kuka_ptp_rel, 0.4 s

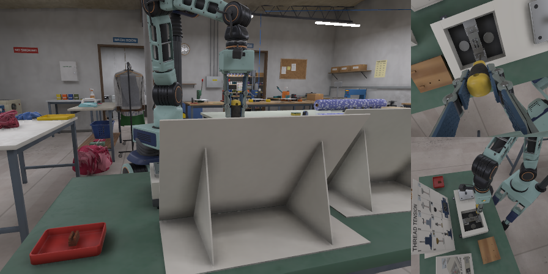R joints 60 18 65 105 -18 68 43, 452 -42 242, 0 0 -100, -54 -84 0, 30. Torso joints 359. Base. Camera 960 -654 318, -71 68 -20, 69 72 0

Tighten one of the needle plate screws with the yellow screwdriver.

PTP_REL {A1 -6.97, A2 -3.70, A3 -10.06, A4 0.37, A5 4.73, A6 -1.35, A7 46.96}
GRIP(1.3)
